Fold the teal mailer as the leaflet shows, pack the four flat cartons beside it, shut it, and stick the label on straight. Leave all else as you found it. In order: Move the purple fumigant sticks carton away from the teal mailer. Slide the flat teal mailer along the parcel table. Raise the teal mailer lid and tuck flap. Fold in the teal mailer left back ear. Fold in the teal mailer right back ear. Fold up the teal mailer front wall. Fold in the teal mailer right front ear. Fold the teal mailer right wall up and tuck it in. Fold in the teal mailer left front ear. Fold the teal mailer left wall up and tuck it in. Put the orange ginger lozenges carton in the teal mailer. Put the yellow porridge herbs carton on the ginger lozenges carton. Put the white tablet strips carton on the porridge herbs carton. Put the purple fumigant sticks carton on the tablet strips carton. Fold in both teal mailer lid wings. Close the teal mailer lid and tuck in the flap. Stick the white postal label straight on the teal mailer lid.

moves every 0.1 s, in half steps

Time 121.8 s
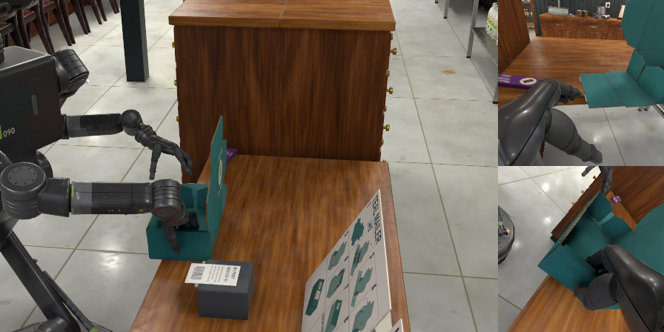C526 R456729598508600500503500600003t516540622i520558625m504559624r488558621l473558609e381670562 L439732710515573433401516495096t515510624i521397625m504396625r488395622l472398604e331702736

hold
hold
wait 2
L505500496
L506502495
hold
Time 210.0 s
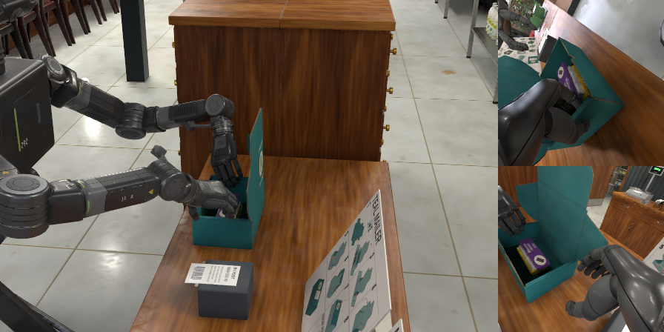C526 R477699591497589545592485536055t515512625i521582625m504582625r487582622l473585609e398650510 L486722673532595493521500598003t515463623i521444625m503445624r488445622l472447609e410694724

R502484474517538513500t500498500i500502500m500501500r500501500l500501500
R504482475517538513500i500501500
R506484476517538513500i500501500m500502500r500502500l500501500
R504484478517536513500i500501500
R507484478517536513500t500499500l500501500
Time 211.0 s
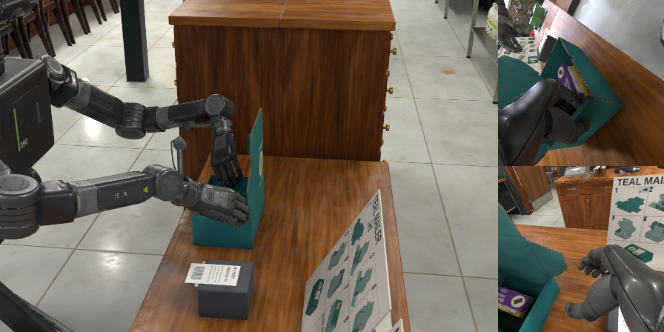C526 R489693583510573568599500485059t515510625i521584625m503584625r487585622l473587609e396650509 L486722673532595493521500598003t515463623i521444625m503445624r488445622l472447609e410694724

R536502503
hold
hold
hold
R502500501
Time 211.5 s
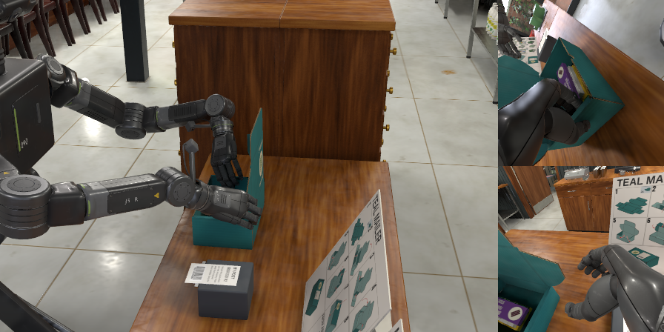C526 R493694584511571570599500485059t515510625i521584625m503584625r487585622l473587609e399651511 L486722673532595493521500598003t515463623i521444625m503445624r488445622l472447609e410694724

hold
R504502501
hold
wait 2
R502504537
R502506570
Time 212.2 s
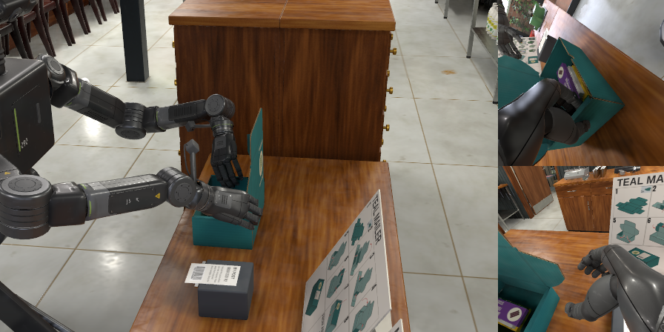C526 R494694585511571570599500485059t515510625i521584625m503584625r487585622l473587609e399651512 L486722673532595493521500598003t515463623i521444625m503445624r488445622l472447609e410694724

R486506580e524500524
R465504554500500500500e505502506
R445502531e484504485
R437500522e478512480
R436500524m501500500e478514480
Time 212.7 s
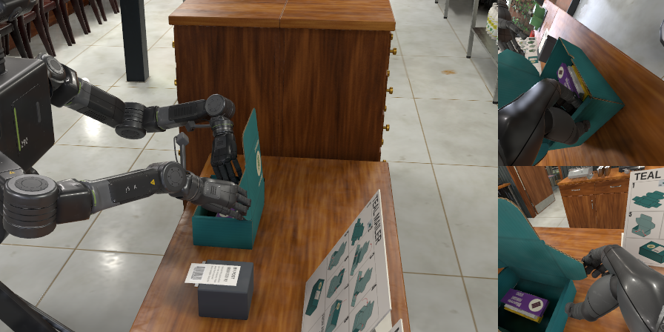C526 R486695597511571570599500485061t515510625i521586625m503585625r487585622l473587609e400653513 L486722673532595493521500598003t515463623i521444625m503445624r488445622l472447609e410693724

R440498535e484516488
R452498549i500497500e499518502
R467500563e515518517
R488500571i500495500
R500498568t500502500i501499500m500497500r500498500l500497500
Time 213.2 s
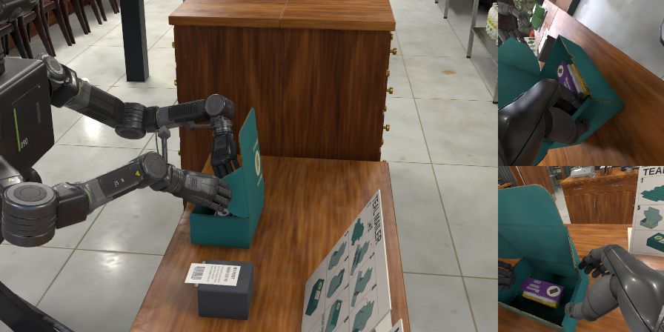C526 R476695608511571570599500485061t515509625i520586625m504585625r487585622l473587609e401657514 L486722673532595493521500598003t515463623i521445625m503445624r488445622l472447609e410693724

R491490541491502498500t500504500i501498500m500499500
R474478510481504495500t501514499i501493500m500496500r500495500l500496500
R466466494472506494500t502525496i500486499m500493499
R471458498468506493500t503535491i500479498m500488498
R486446515463502492500t499492500i501500500m500499500e534438531
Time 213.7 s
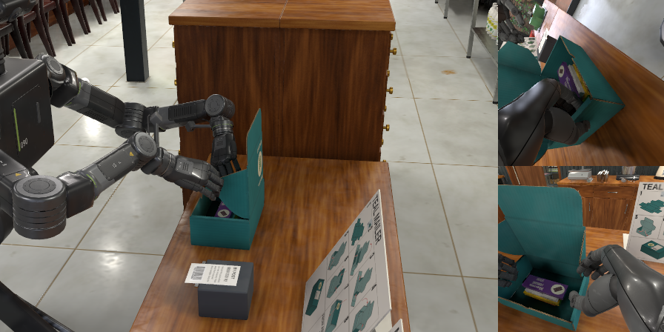C526 R471690612516580558598494481026t517533621i520572624m504577624r487580622l473582609e404653517 L486722673532595493521500598003t515463623i521445625m503445624r488445622l472447609e410693724

R504434531460498489500t498481503
R518424545459494488500i500511501
R527420554459494488500
R535418555459494488500
R542420553460494489500t501500500i500499500m500499500l500499500e539418593
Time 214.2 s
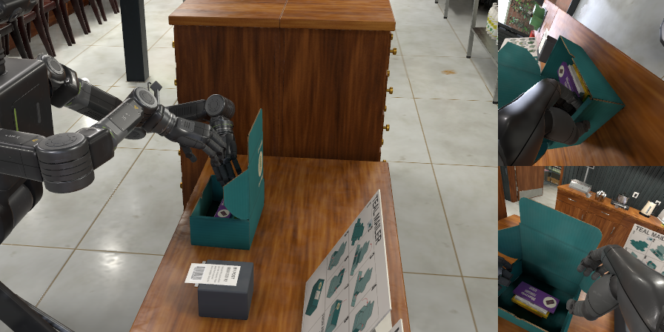C526 R475673621523592531597480489050t515514624i521579625m504579625r487580622l473582609e416636533 L486722673532595493521500598003t515463623i521445625m503445624r488445622l472447609e410694724

R556430546465494493500i500499500e528428590
R571436540470496497500t500501500i500498500r500499500l500498500e523440588
R589444532476498499500t500505500e520458589
R600450527478500498500t500502500m500498500r500498500l500498500
R610454522480500500500t500505500i500498500
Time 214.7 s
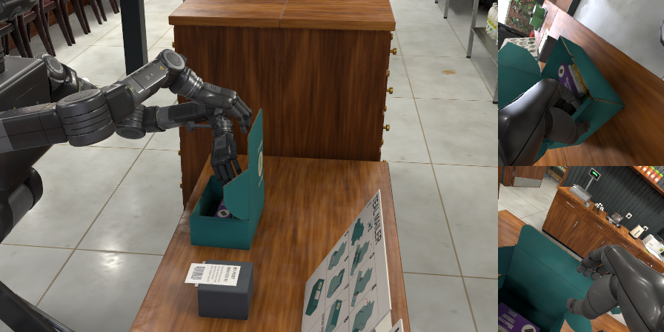C526 R492659629525597508597476497045t515518624i521578625m504578625r487579622l473580609e421623554 L486722673532595493521500598003t515463623i521445625m503445624r488445622l472447609e410693724

R606458519482500501500t500499500i500499500
R574470512
R536486505496500499500
hold
hold
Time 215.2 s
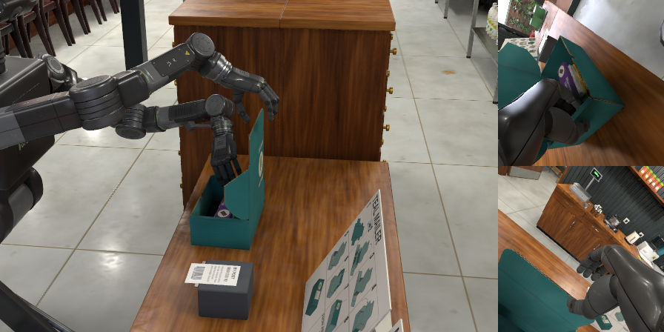C526 R507653631523597500597477500044t515517624i521577625m504577625r487578622l473579609e423622569 L486722673532595493521500598003t515463623i521445625m503445624r488445622l472447609e410693724

hold
hold
hold
R500500497
R499500494
hold
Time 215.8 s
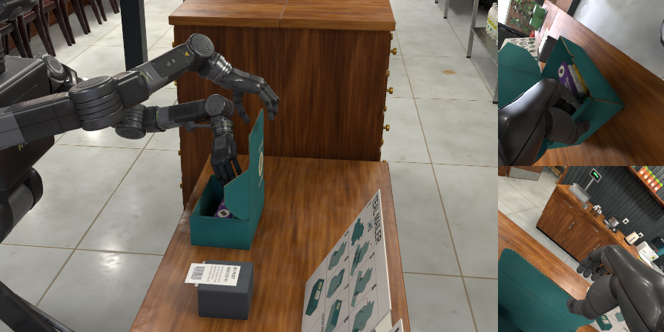C526 R507653631524597500597476499045t515517624i521577625m504577625r487578622l473579609e423622568 L486722673532595493521500598003t515463623i521445625m503445624r488445622l472447609e410693724

hold
hold
R498522499500502500500t500502500i500498500m500498500r500497500l500498500
R494544498t500506499i500497500m500499500r500495500l500495500
R490562497500504500500t500502500i500498500m500498500r500498500l500498500e506522489
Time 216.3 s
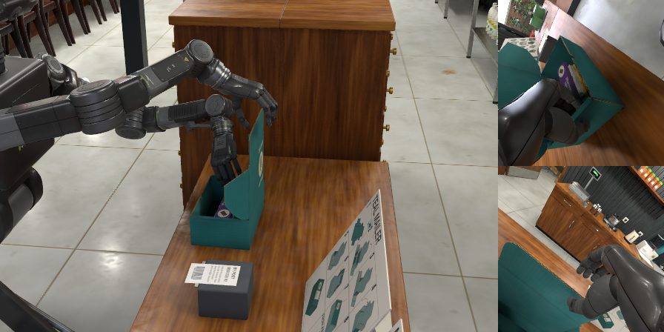C526 R506659631524597500597476499040t515520624i521574625m504575625r487574622l473576609e423624567 L486722673532595493521500598003t515463623i521445625m503445624r488445622l472447609e410693724

R490560497t500504500i500496500m500495500r500495500l500495500e504520488
R491548498t500503500i500496500r500495500l500495500
R496532499500502500500t500504500i500496500m500495500
R498516499t500504500i500496500m500495500r500494500l500495500
Rt500503500i500496500m500495500r500494500l500495500
